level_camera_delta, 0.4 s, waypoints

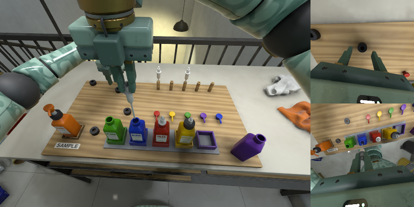R -60 180 200, 0 100 0, 100 0 -5, 12. L -186 399 458, 0 100 0, 95 0 -30, 57. Base. Head 2 50. Camera 465, 0 77 64, 100 0 0

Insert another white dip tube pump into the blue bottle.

R501577500500500500497 L500500500 B500500500
